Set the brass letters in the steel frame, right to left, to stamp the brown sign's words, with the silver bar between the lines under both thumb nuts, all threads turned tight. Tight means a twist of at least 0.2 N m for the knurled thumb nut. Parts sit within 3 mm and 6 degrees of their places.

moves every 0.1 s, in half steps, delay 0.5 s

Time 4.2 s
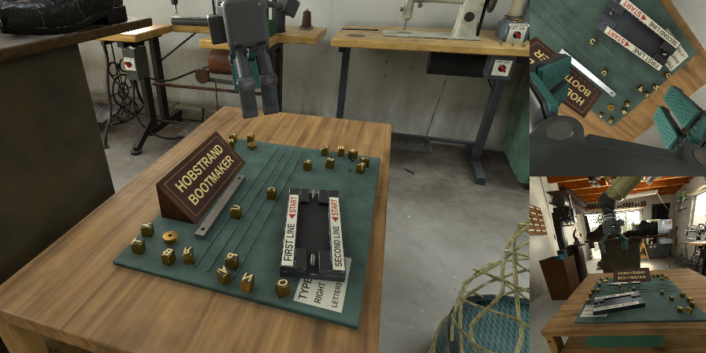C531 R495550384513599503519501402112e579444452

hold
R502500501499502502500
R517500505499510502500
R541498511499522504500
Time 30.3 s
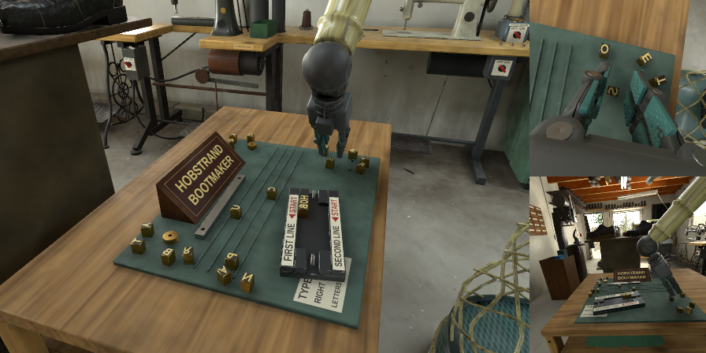C531 R539590441520586546592500461029e577455484

hold
hold
R500500500500502500483
R500500500
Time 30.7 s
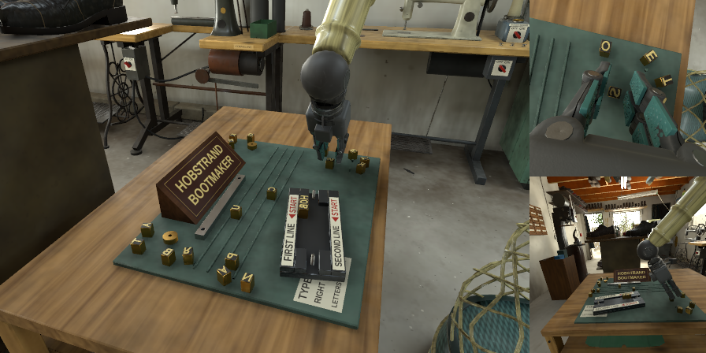C531 R538595441520586546592499461029e574458483

R500500500500500500500
hold
hold
R500500500500500500494
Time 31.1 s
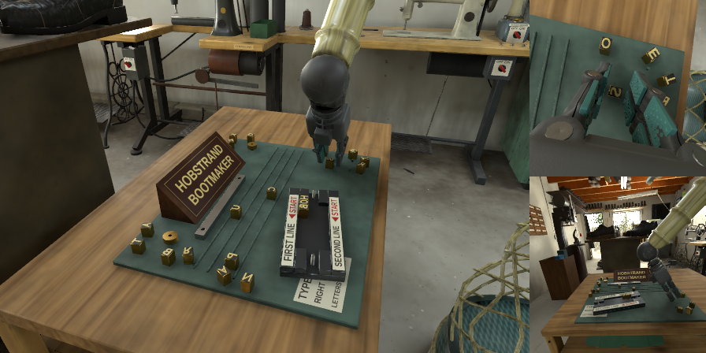C531 R539596441520586546592499461029e574459483

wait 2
R500484500
R499466496
R497450482500498500500
R489448464500494500500e509476484
R475458433500490500500e493490459
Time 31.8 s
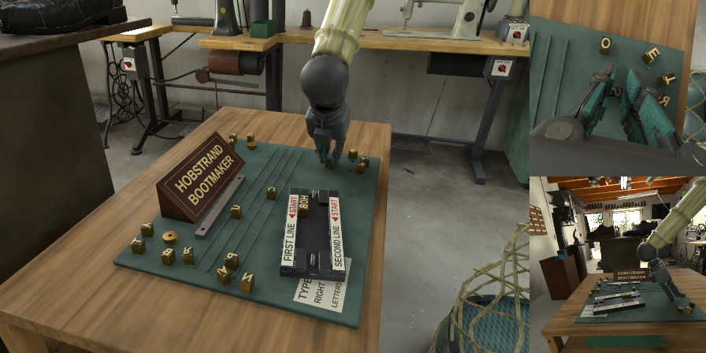C531 R538596441520586546592499461017e574459483

R466476404500486500500e477506432
R461490386501484498500e470518413
R458496381500484500500e469524409
R458498383499482502500e471528409
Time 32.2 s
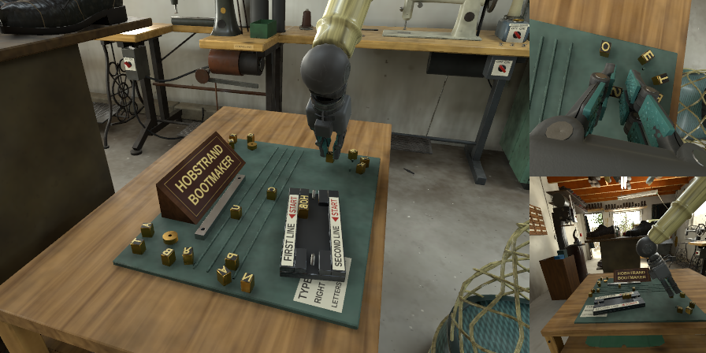C531 R538588438519586546592500462017e577454482

R459502383499482502500e475530410
R461506386500482500500e477536411
R463510392500484500500e481536416
R472512422499488502500e486530436
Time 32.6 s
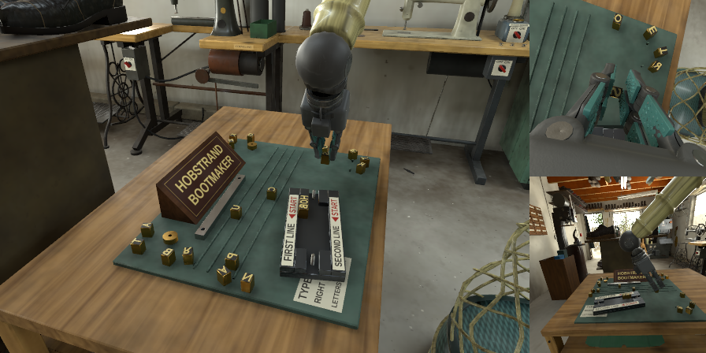C531 R530583417516586548596499472017e571457465

R482512452
R491508479498496501500
hold
hold
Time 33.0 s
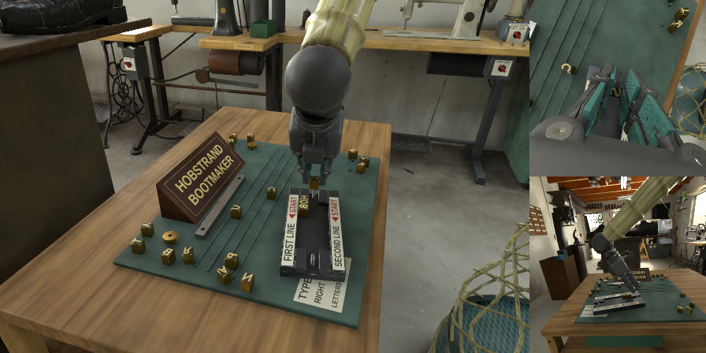C531 R522584392509586550599499484017e566464445

hold
hold
hold
R499514502
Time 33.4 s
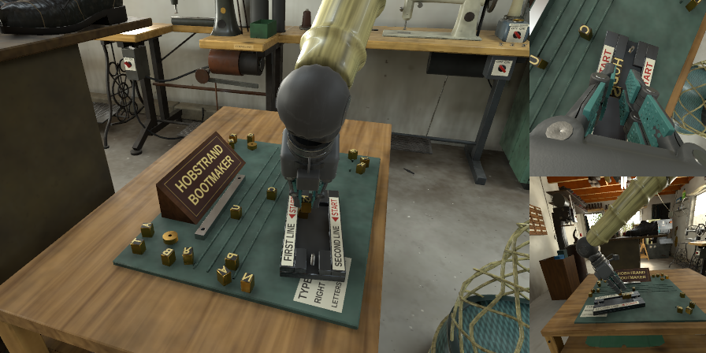C531 R518586383506586550599499489017e565467440

R499526502
R499528502
R500522500
R499514504
R496508507
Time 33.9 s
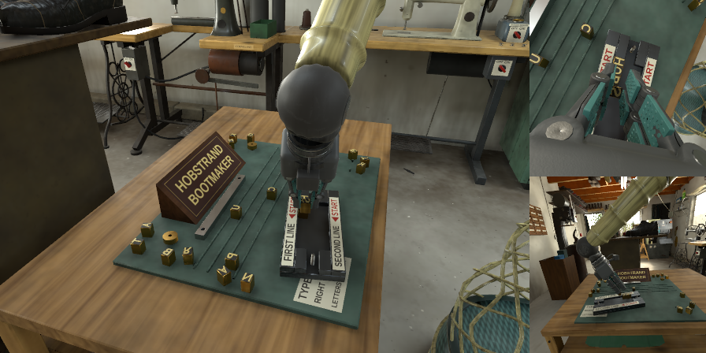C531 R518586383506587550599499489017e565468440

R496506505
R499506502
hold
hold
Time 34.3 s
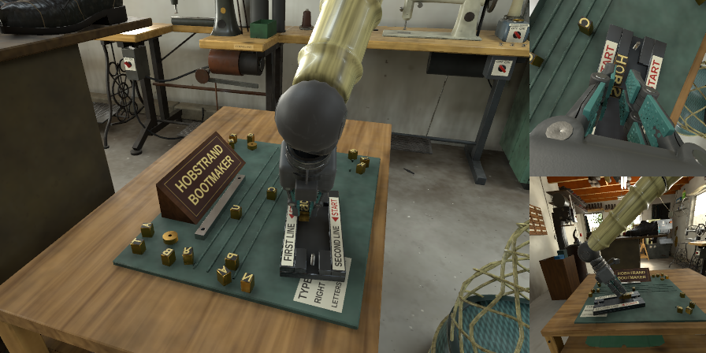C531 R518592383506587550599499489017e564470439

R500502500502500501510
R500500500502500501509
R500500500500500500500
hold
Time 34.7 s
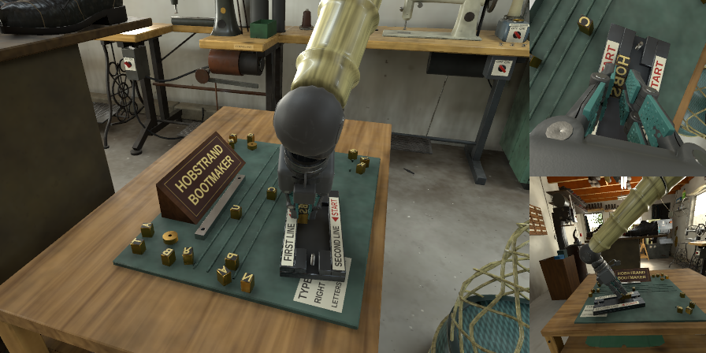C531 R518593384506587550599499489017e563471439

hold
hold
hold
R500484500e502496507
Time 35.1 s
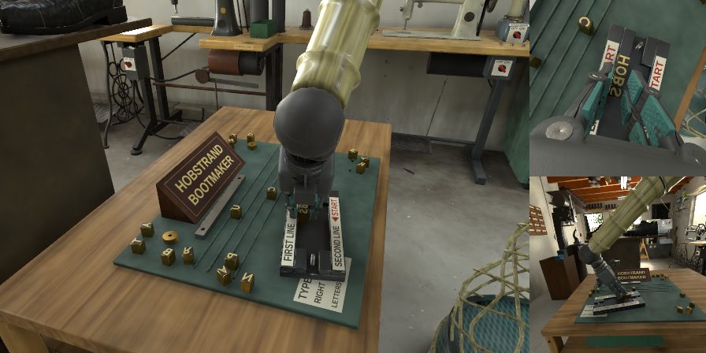C531 R517593384506586550599499489026e563471438

R501470498500502500503e506488510
R494466498500510500500e505488505
R486470496500522500500
R472478490500544500500
R458482486500566500500e485540488
